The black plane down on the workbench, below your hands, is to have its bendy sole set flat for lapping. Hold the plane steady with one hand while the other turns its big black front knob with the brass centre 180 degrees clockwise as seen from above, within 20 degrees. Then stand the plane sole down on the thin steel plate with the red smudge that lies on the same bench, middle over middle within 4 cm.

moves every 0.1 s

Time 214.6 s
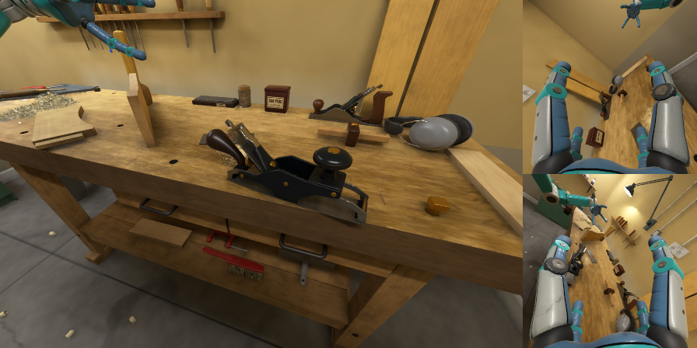C536 R584482274425506565566502575126t500427623i572500623m500572623r428500623e622522183 L451487351599507492491506401126t500573623i573500623m500427623r427500623e394517292

R500499499 L500499499
Ri502500499r498500499
Ri509500496r491500496
Ri512500494r488500494
Ri519500488r481500488
Ri515500490r485500490
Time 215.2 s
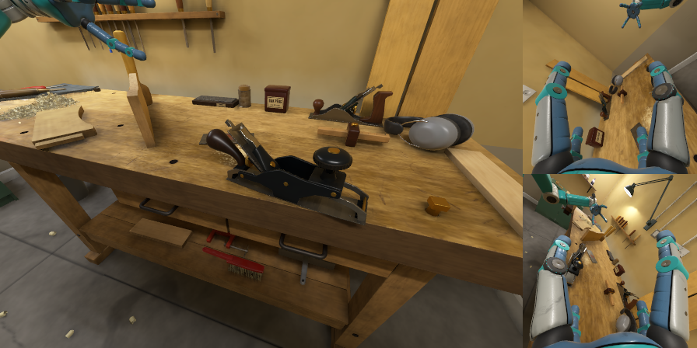C536 R584482274425506565566502575126t500427623i584500618m500572623r416500618e622522183 L451487351599507492491506401126t500573623i573500623m500427623r427500623e394517292

Ri511500492r489500492
Ri506500495r494500495
hold
Rt500501500i502500498m500499500r498500498 Lt500499500i499500500m500501500r501500500
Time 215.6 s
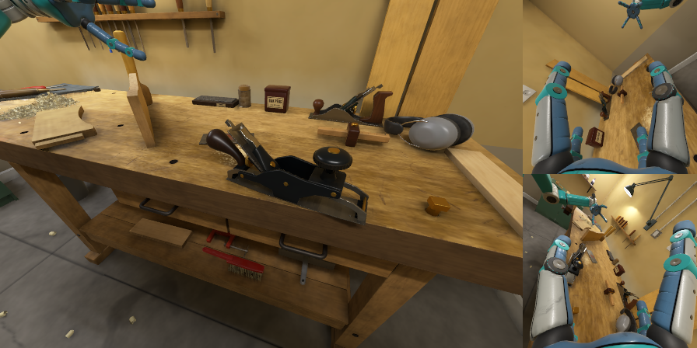C536 R584482274425506565566502575126t500427623i595500609m500572623r405500609e622522183 L451487351599507492491506401126t500573623i573500623m500427623r427500623e394517292

R495501502503500495500t500509500m500491500 L501501499500500502500t500491500i491500500m500509500r509500500
R488504506506499488500t500512500m500488500 L504504497499499505500t500488500i488500500m500512500r512500500
R481508510509498481500t500511500m500489500 L507507494498499509500t500489500i489500500m500511500r511500500
R477510512512498476500t500508499m500490499 L508510493498499511500t500492500i489500500m500511500r511500500
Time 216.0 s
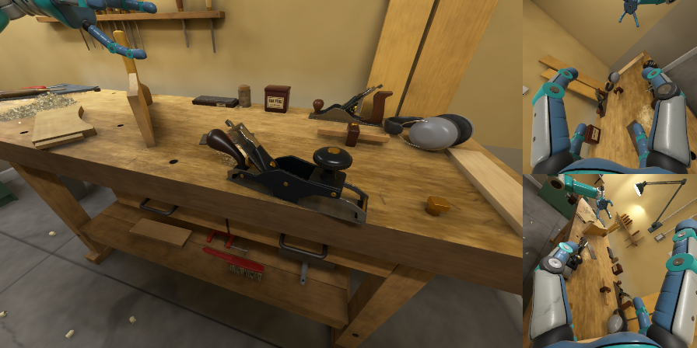C536 R580483276425512565564489576112t500437624i596500608m500562624r404500608e624521187 L452489350599513492492504400112t500563623i563500624m500437624r437500624e392516291

R475512514514496472500t500506500m500496500 L510512493497498512500t500494500i489500500m500511500r511500500
R472513516514494469500t500505500m500496500 L511513493497497514500t500495500i489500500m500511500r511500500
R470514517515492466500t500500501m500498500 L511514492497497515500t500495500i489500500m500511500r511500500
R470515517516490464500t500505501i498500502m500482500r502500502 L512515492497497516500t500494500i490500500m500510500r510500500
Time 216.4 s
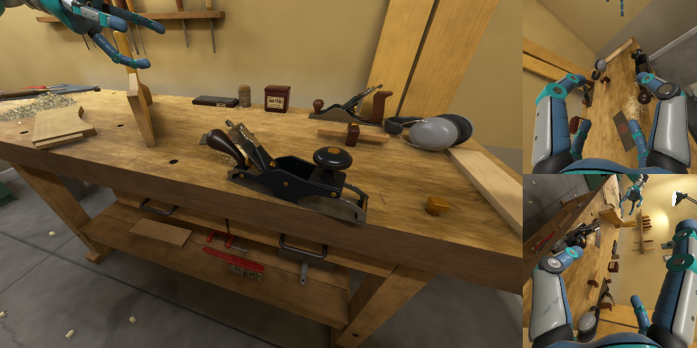C536 R567491284431533564539443572098t500445624i596500608m500556623r404500608e629516199 L457496346594535495495498400090t500554624i549500623m500451623r451500623e389515290

R470516517516487463500t500500499i501500500m500497500r499500500 L512515492497497517500t500492500i496500500m500504500r504500500
R470516518515484462500t500502500m500499500e503481552 L513515492497496518500t500491500i496500500m500504500r504500500
R470516518514481461500t500500499m500506499e498479557 L513516492497495518500t500495500i499500500m500501500r501500500
R471516517513479461500t500501500e494476558 L512517493497495518500t500495499i485500497m500515497r515500497
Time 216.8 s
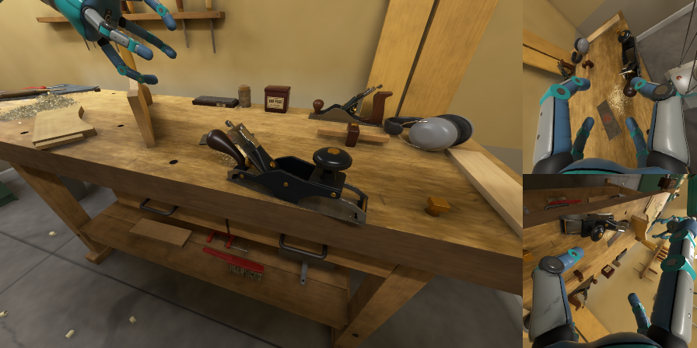C536 R553499292442556559481420557091t500446623i596500609m500551623r404500609e631507221 L463505343581558498503493400075t500545624i543500624m500457624r457500624e386510291

R473516517512477462500 L512516493498494518500t500497500i498500500m500502500r502500500
R475516516510475463500m500501500 L512515493498494518500t500490499i487500498m500513498r513500498
R476515515507473465500 L512515494498494518500t500499500i505500501m500495501r495500501
R478514514505473468500 L511515495499494517500
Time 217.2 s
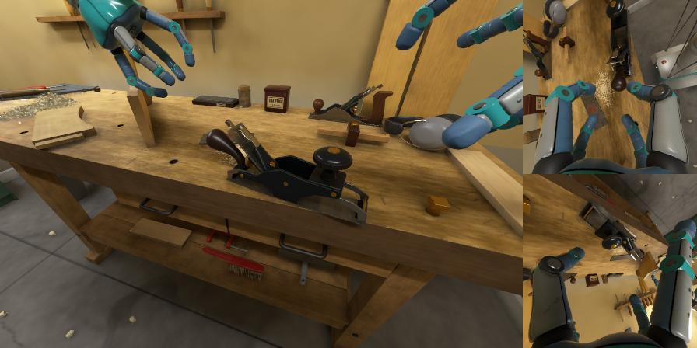C536 R542507300458576550423441525093t500447623i595500609m500553623r405500609e625495245 L468513340562578503514492401059t500538623i534500622m500466622r466500622e387505296

R481513513504473470500 L509513495499494516500
R483512511503474473500 L509512495499494514500i504500500m500496500r496500500
R485511509501475476500 L508511496500495513500e514498511
R487509508500477478500 L507510497500495512500
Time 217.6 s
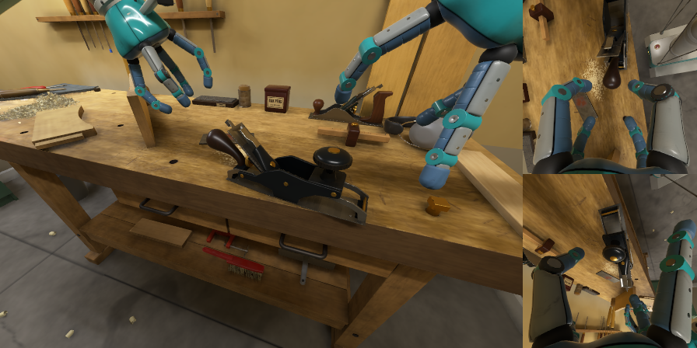C536 R534514305475588541403478487093t500447623i595500609m500553623r405500609e614485260 L471519339543590507524496403070t500542623i541500623m500459623r459500623e392502302

R489507507499480482500 L506508497500495511500
R491506506499483486500 L505507497500496509500
R494504503499488491500 L503504498501498505500
hold
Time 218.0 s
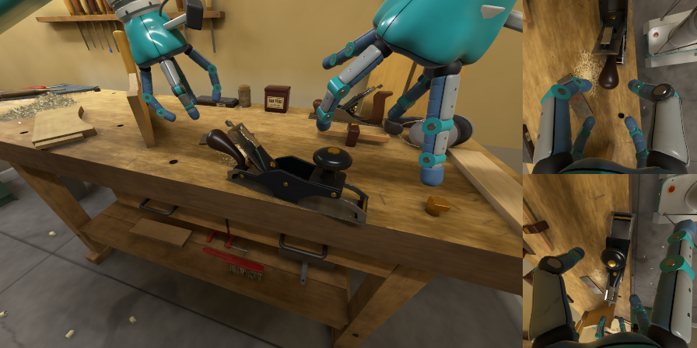C536 R531517307485592535407499463093t500447623i595500609m500553623r405500609e607480267 L473523338530595509529499404070t500542623i542500623m500458623r458500623e397501305

R500499499500499499500 L500498498500500500500
R500498499
hold
L500499500
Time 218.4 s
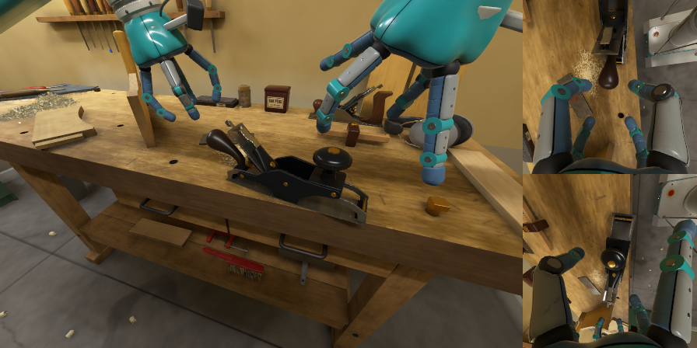C536 R530517307486593534408500461093t500447623i595500609m500553623r405500609e607480267 L473523338530595509530500405070t500542623i542500623m500458623r458500623e397501305

hold
R499497498
hold
hold
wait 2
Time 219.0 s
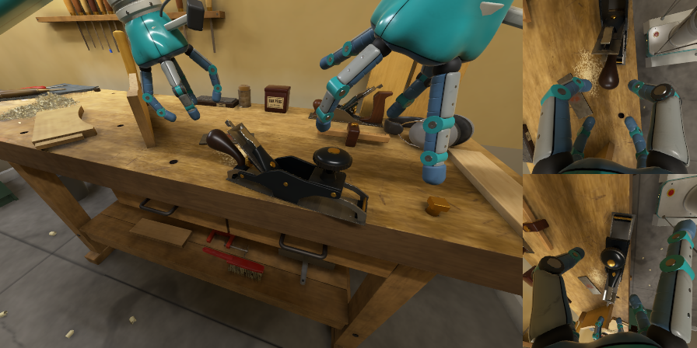C536 R530517307486593534408500461093t500447623i595500609m500553623r405500609e607479267 L473523338530595509530500404070t500542623i542500623m500458623r458500623e397501305

hold
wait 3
R498507501t500509500i501500499m500491500r499500499 L504506499500501501500t500495500i495500500m500505500r505500500
R496516504t500504500m500494500 L509514499500502501500
R495522505t500515499i499500501m500478498r501500501 L512520500500502500500t500495500i495500500m500505500r505500500
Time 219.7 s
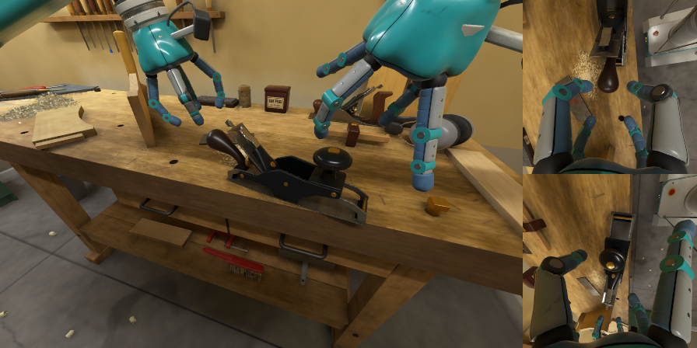C536 R529521308485593534408500461082t500452623i595500610m500548623r405500610e606482267 L475527338529595509528500404064t500538623i539500623m500461623r461500623e399503305

R495525506t500503500i501500499m500495500r499500499 L512522500500502500500t500495500i495500500m500505500r505500500
R495524506t500501500m500493500 L511521500t500498500i498500500m500502500r502500500
R496521506t500499500i502500498m500504501r498500498 L509520500500501500500t500492498i488500497m500512497r512500497
R497515505t500502500 L506516500t500498500i497500500m500503500r503500500
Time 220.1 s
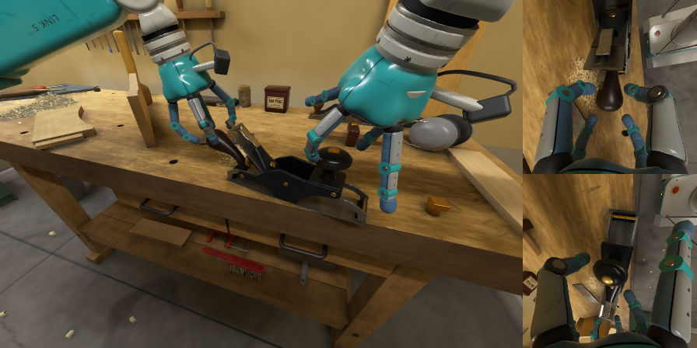C536 R527530311485593534408500461070t500456623i594500610m500539623r406500610e603487267 L480535339529595508526500403056t500535623i535500623m500465623r465500623e402507305

R498511503t500502500 L503511500t500493499i490500498m500510498r510500498e504509496
R499506501m500501500 L502505499t500502501i503500501m500497501r497500501
R500501500
hold
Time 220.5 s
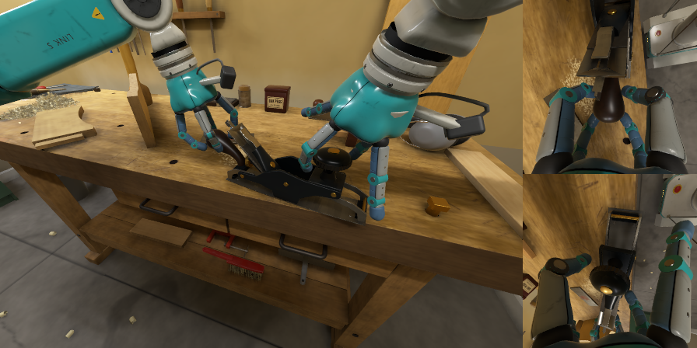C536 R526535312485593534408500461070t500458623i594500610m500541623r406500610e602489267 L481540339530595508526500403049t500531623i530500622m500469623r470500622e403509304

Rt500504500m500496500 Lt500496501i497500501m500503501r503500501
Rt500505500m500495500 Lt500495500
Rt500505500m500495500 Lt500495500
Rt500505500m500495500 Lt500494500i495500500m500506500r505500500
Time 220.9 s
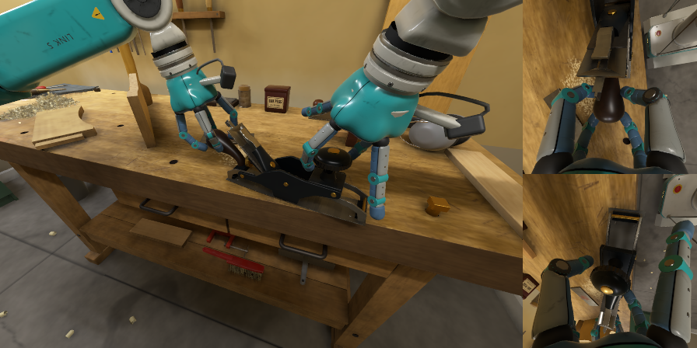C536 R527535312485593534408500461062t500462623i594500610m500538623r406500610e602489267 L481540339530595508526500403044t500528623i529500623m500471624r472500623e403509304

Rt500505500m500495500 Lt500497500i494500500m500501500r506500500
Rt500505500m500494500 Lt500500499i499500500r506500500
Rt500505500m500494500 Lt500493497i491500497m500510497r508500497
Rt500505500m500497500 Lt500480491i473500487m500528487r525500487
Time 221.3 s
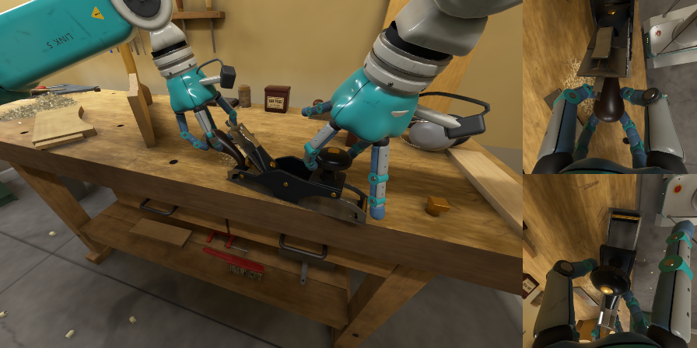C536 R527535312485593534408500461052t500468624i594500610m500533624r406500610e603489267 L481540339530595508526500403041t500526623i527500624m500472624r475500624e403509304

Rt500507498m500490497 Lt500470484i460500474m500541474r537500474
Rt500519492i499500500m500472488r501500500 Lt500468480i457500468m500543468r540500469
Rt500529485i497500503m500459476r503500503 Lt500469481i458500469r540500470
Rt500532482i495500504m500456471r505500504 Li459500470m500542469
Ri495500504r505500504
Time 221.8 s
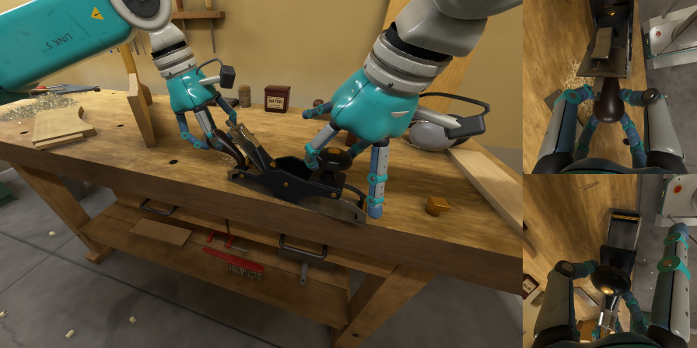C536 R527535312485593534408500461048t500470623i592500613m500531623r408500613e603489267 L481540338530595507525499403037t500524622i525500623m500474623r477500623e403509303

Ri495500504r505500503
Ri496500503r504500503
Ri497500502r504500502
Rr505500503
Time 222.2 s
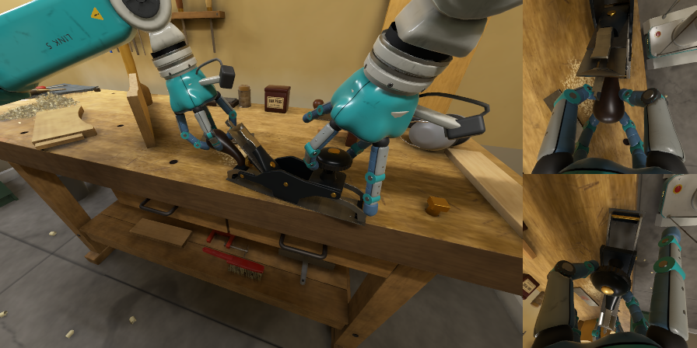C536 R527535312485593534408500461047t500471622i586500617m500531623r414500617e602489267 L481540338530595507525499403037t500524622i525500623m500474623r477500623e403509303

R499498498500501500500r503500502
R499498498500509500500i498500501r504500502
R498498498500518499500 L499498500
R497498498498528499500
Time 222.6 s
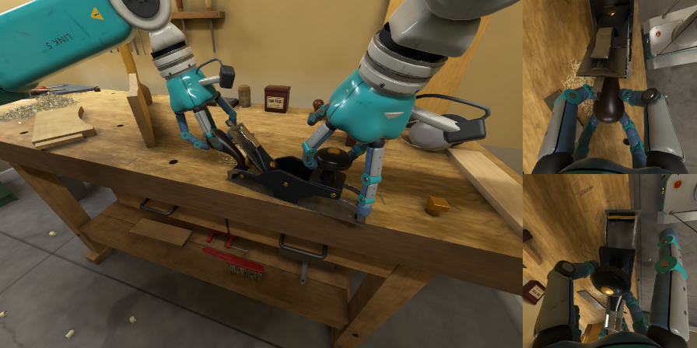C536 R527535312491593535403500475047t500471622i584500618m500531623r420500620e600490268 L481540339530595507525499403037t500524622i525500623m500474623r477500623e403509303

R497498499496537500500i497500502r503500501
R497498499494544501500
R497498500491548503500r504500502e472501510
R498497500489550506500e480488511 L499497499
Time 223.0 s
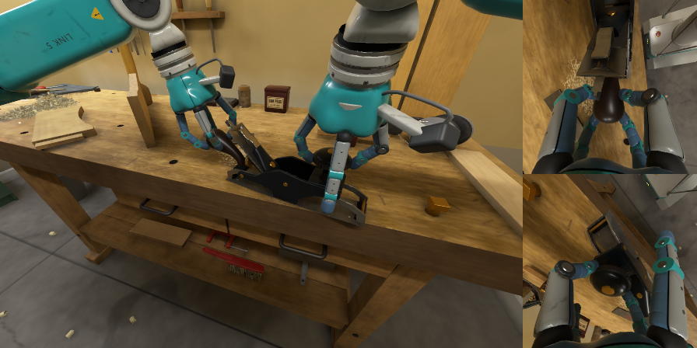C536 R526535312509596525407500537047t500471622i581500620m500531623r423500621e589492272 L481540339530595507525499403037t500524622i525500623m500474623r477500623e403509304

R498497501488550509500i501500499e489484509
R499497501489550513500e497494503
R500497500491550516500
R501498499494550518500i498500501
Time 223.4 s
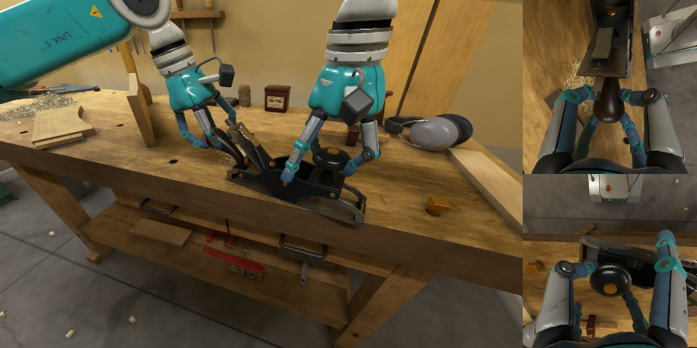C536 R526535312502600501458500591047t500471622i582500619m500531623r425500622e587490273 L481539339530595507525499403037t500524622i525500623m500474623r477500623e403509303

R501499499497550520500
R501499498500550520500
R500500497504549518500 L500498499
R499500497506549515500
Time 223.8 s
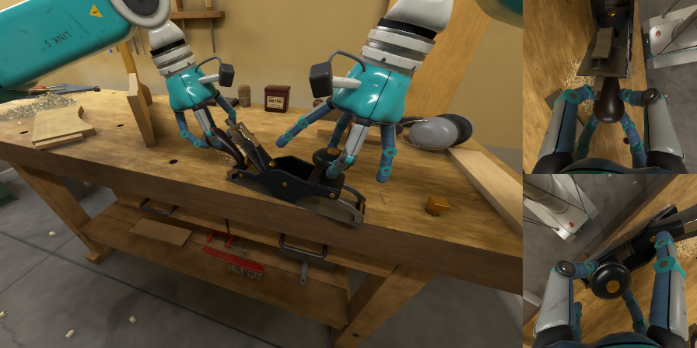C536 R526535312475596510533499594047t500471622i580500620m500531623r425500622e596503264 L481539339530595507525499403037t500524622i525500623m500474623r477500623e403509304

R498500496507548511500 L500498499
R497501496508545508500
R497501497509540506500 Lt500470483m501542469
R497501497511531506500
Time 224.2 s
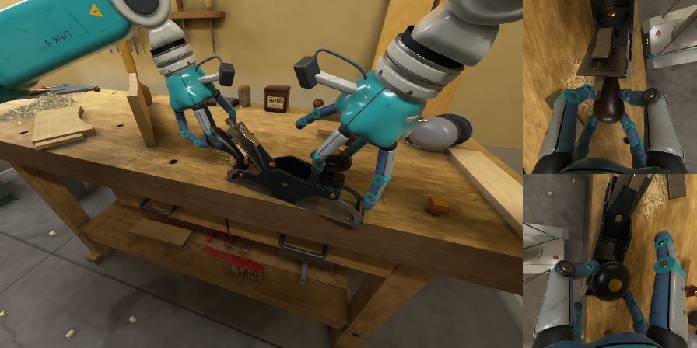C536 R526535312478590538586500551047t500471622i579500620m500532623r425500622e596514257 L481539339530595507525500403037t500524622i525500623m500474623r477500623e403509304

R497502496514522506500 L499498500
R497503496518511507500
R498503496521503507500t500529485i499500500
R498503496519499506500 Lm501542469
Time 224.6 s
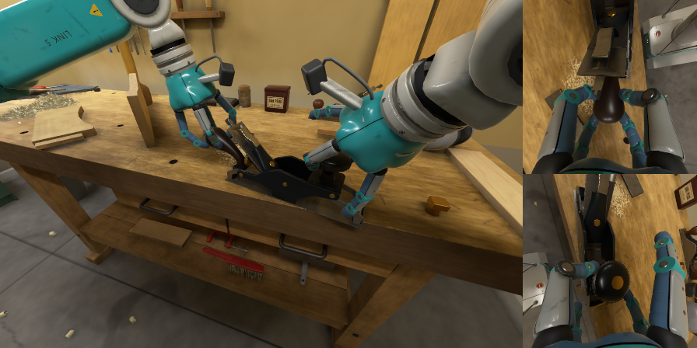C536 R527535312479574564595500531047t500472622i579500621m500532623r425500622e598523247 L481539339530595507525500403037t500524622i525500623m500474623r477500623e403509304

R498503496514498504500 Lm501542469
R498502497507499502500i497500501 Lm501542469
R497502497502499500500 Lm501542469
Lm501542469
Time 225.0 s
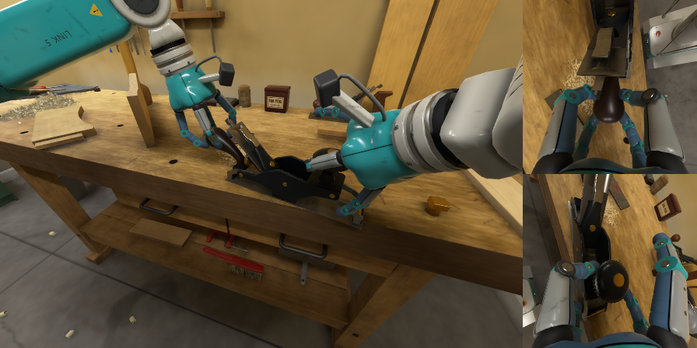C536 R527535312476564573595500531047t500472622i576500621m500532623r425500622e600526241 L481539339530595507525500403037t500525622i525500623m500474623r477500623e403509304

Lm501542469
R497500498 L500497499m501542469
R497497498 L500494499m501542469
R497492498 L499489500m501542469
R495485502 L497482503m502542469r540500470
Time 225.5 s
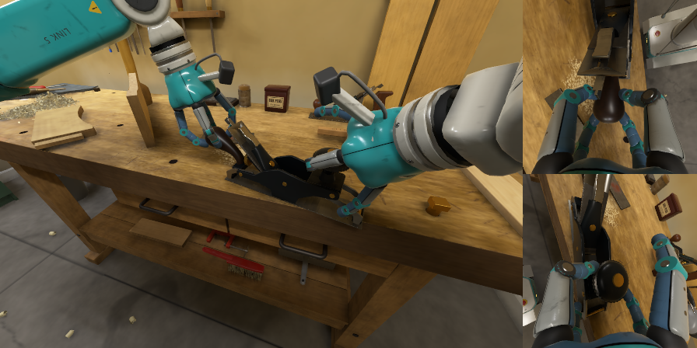C536 R527534312476565572595500531047t500472622i576500622m500532623r425500622e600526242 L481539338530595507525499403037t500525622i525500623m500474623r477500623e403508304

R493480508501498500500 L494480507501498500500m502542469
R489483516501497500500 L489484513500497500500m502542469
R485487523501497500500 L485489519500496500500m502542469
R482490530501496499500 L480493525500496499500m502542469
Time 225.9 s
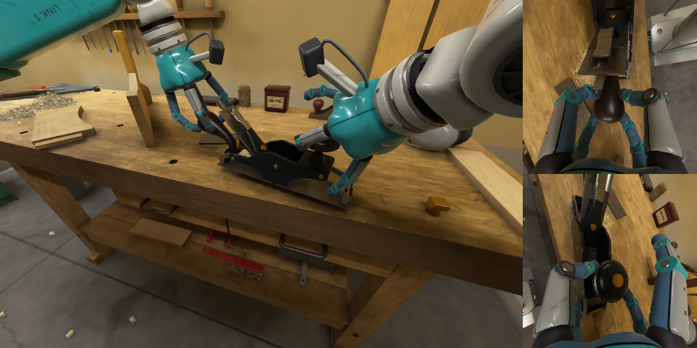C536 R523529319474565571594501534047t500471622i576500622m500532623r425500622e596522248 L476533345529595508527500404037t500525622i525500623m500474623r477500623e401504306

R480493534502496499500e483486524 L477495529500496499500m502542469
R478494539502496500500e480484525 L475496532500495500500m502542469
R477494541501495500500e477482524 L473495534500494500500m502542469
R477494542501495500500e474480524 L472494534500494500500m502542469
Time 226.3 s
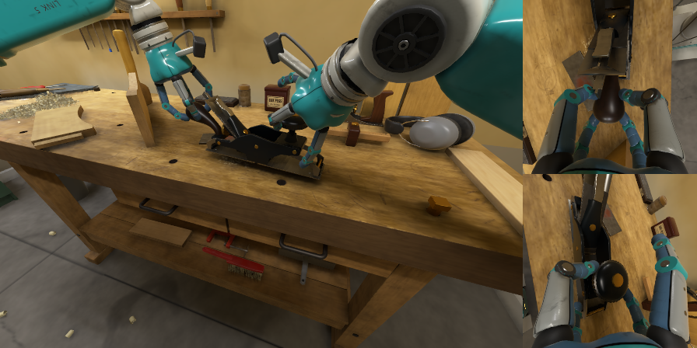C536 R513529336469565570592501540047t500471622i576500622m500532623r425500622e587516259 L466532359530595510533499406037t500525622i525500623m500474623r477500623e399500306

R477494543501496500500e472478524 L472495534501495500500m502542469
R478495541501496500500e470477522 L473497533501495500500m502542469
R480495539502496500500e469476520 L475498531500495500500m502542469
R483496535502496500500 L477499528500495501500m502542469
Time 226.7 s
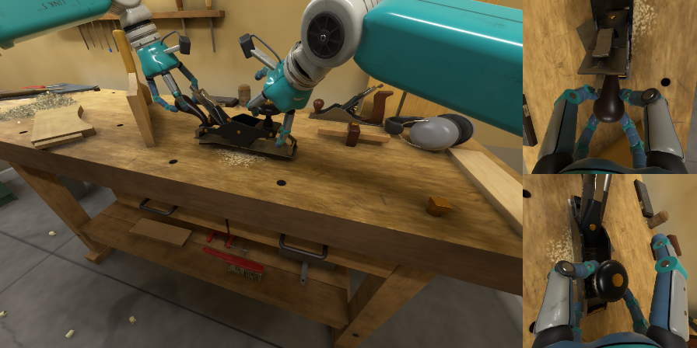C536 R502530355465565567589501546047t500471622i576500622m500532623r425500622e573506268 L454533375529595512539499408037t500525622i525500623m500474623r477500623e400496309

R485497531502497500500 L480500524501495501500m502542469
R489496524502498499500 L484500518501496500500m502542469
R493495516 L488499512m502542469r539500469
R497494508501499500500 L493497506m502542469
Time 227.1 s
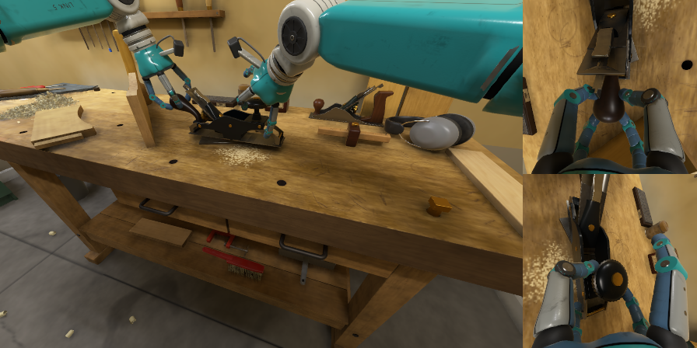C536 R496531366462565566587500549047t500471622i576500622m500531623r425500622e561498273 L447534385529595513543500410037t500525622i525500623m500474623r477500623e403493311

Lm502542469
L499496498500499501500m502542469
Lm502542469
R502495498 L499497497m502542469
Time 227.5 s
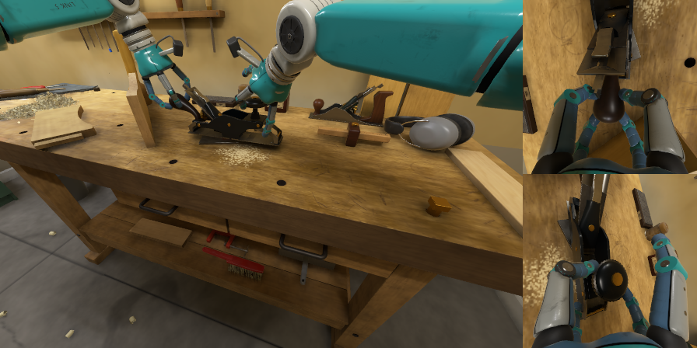C536 R496531367461565566587501550047t500470623i576500622m500531623r425500622e560497273 L447534385528595513543499410037t500525622i525500623m500474623r477500622e404493312

R502499498 L499501498m502542469
R502503498 L499504498m502542469
R502504498 L498505498m502542469
R502502498 L498504498m502542469
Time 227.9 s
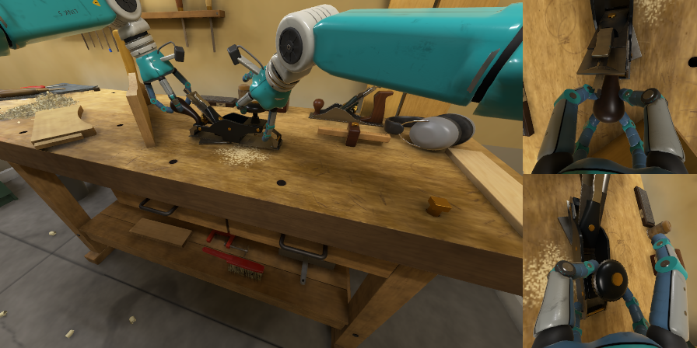C536 R496534367461565566587501550047t500470623i576500622m500531623r425500622e559498273 L447537386528595513543499410037t500525622i525500623m500474623r477500622e404494311

R502500498 L499502497m502542469
R503500498 L499500497m502542469
Lm502542468
L499500498500499501500m502542469
Lm503542469
Lm503542469r539500470
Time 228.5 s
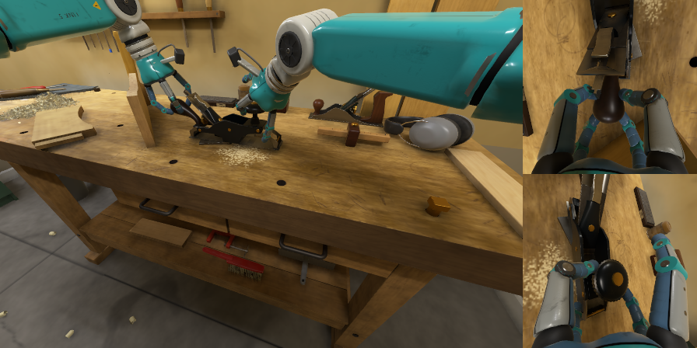C536 R495534367461564566587501550047t500471623i576500622m500531623r425500622e559498273 L447538386528595514544500410037t500525622i525500623m500474623r477500622e404494312

R503501499t500524489m500464481 L500502498500500501500t500477489i466500480m502535479r532500480
Rt500509497m500486496 Lt500492497i487500495m501513495r512500495
R503500498t500499500m500501500 L499501498t500501500i501500500m500499500r499500500
R503500498t500498500m500502500 L499500498t500502500i502500500m500498500r498500500
